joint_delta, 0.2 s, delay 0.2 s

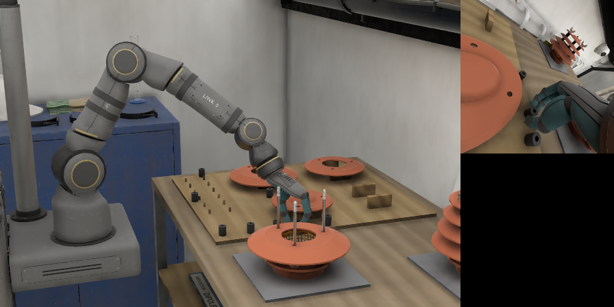R joints -12 23 -33 108 -20 23 51, 509 -181 30, 0 1 -100, 64 -77 0, 19, tips 13 24 104, 20 55 105, 6 55 105. Torso joints 472. Base. Camera -35 -1578 628, 26 92 -28, 96 -28 -1

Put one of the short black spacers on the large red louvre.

R500500500500500500500481t499506501i497494500m498494500 B500500500
